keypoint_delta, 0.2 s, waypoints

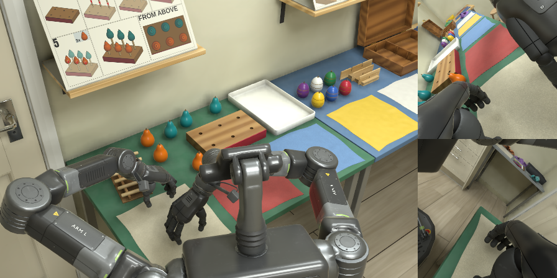R -54 1041 880, 0 100 0, -82 0 -57, 60, tips 15 9 124, 21 85 126, 4 84 125, -12 85 122, -27 87 109. L -149 1038 1015, 0 100 0, -82 0 -57, 60, tips 15 -9 124, 21 -84 126, 4 -84 125, -12 -85 122, -27 -84 111. Base. Camera 1083, 0 62 78, 100 0 0

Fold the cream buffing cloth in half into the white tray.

R500504500t500500500i500501500m500500500r500500500l500500500 L499505501497500497505500502t500500500i500501500m500500500r500500500l499497499 B500500500
